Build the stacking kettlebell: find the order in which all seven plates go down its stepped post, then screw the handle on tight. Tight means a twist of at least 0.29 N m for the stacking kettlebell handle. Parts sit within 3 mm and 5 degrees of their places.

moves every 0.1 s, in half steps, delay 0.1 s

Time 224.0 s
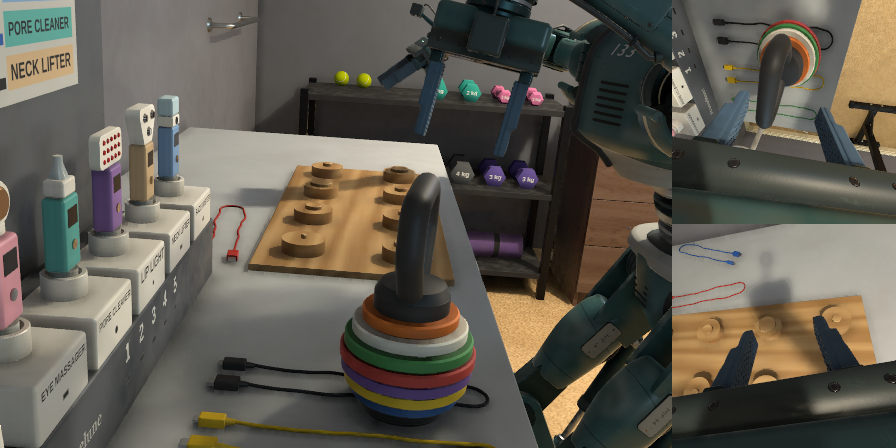C518 R526551650421561494493500600060e630531695 L533537440477596484594518472070e605523429

L544486531480500530500
L543486529481500528503
L536488524485500522500
L525492518489500516500
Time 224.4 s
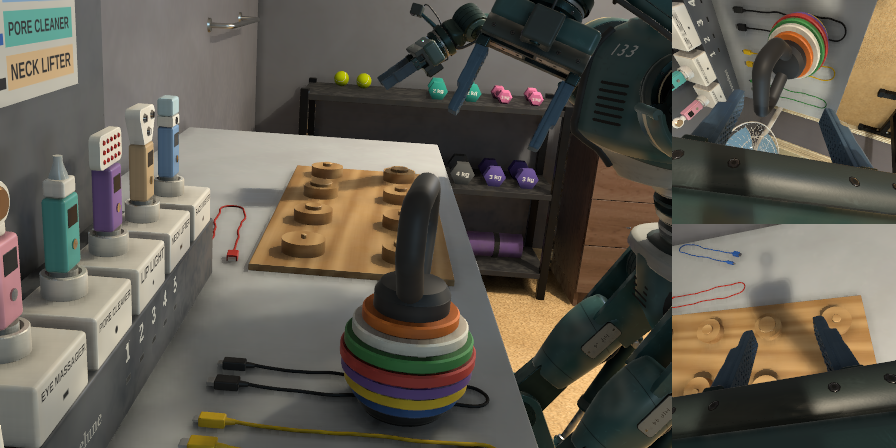C518 R526551650421561494493500600060e630531695 L542534446457586471589534469080e618527426

L513496510495500509500
hold
hold
hold
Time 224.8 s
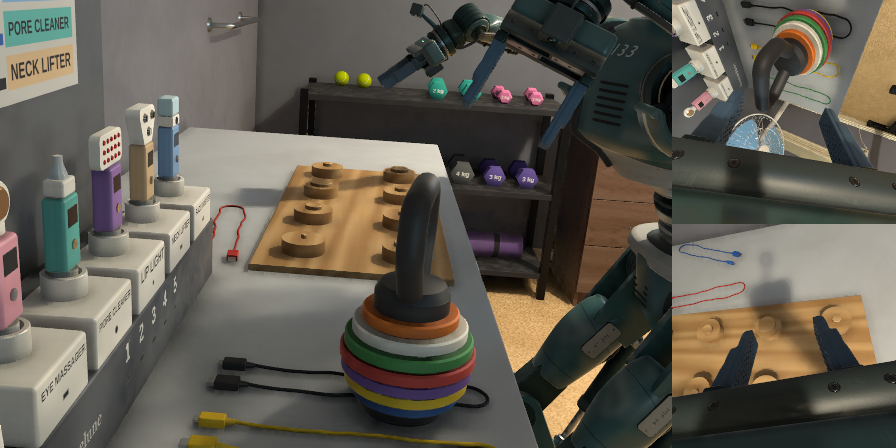C518 R526551650421561494493500600060e630531695 L545533448452582468587538468080e622528426

hold
hold
hold
hold
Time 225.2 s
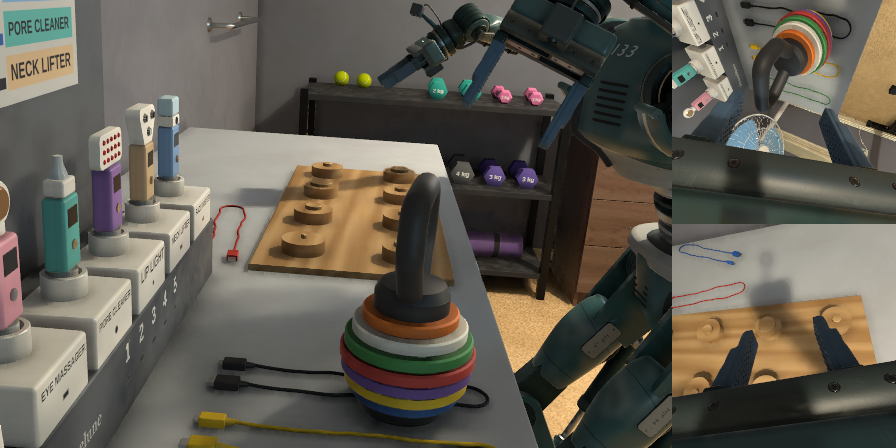C518 R526551650421561494493500600060e630531695 L545533448453582468587538468080e621528426

hold
hold
hold
hold
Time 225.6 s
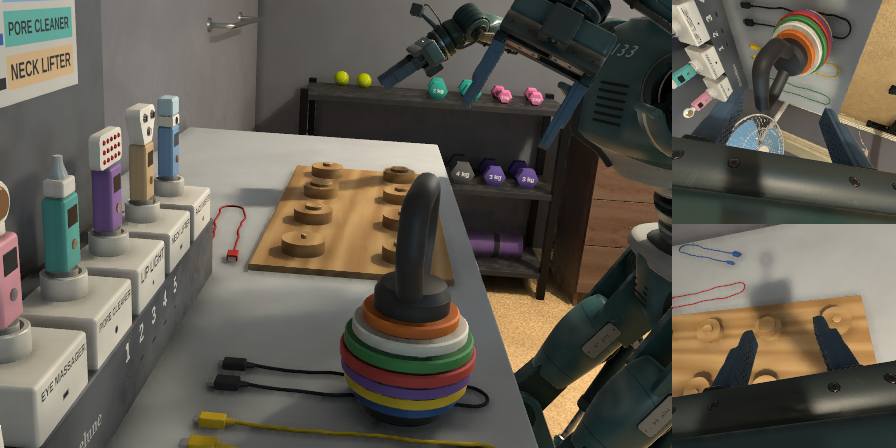C518 R526551650421561494493500600060e630531695 L545533448453582468587538468080e621528426

done
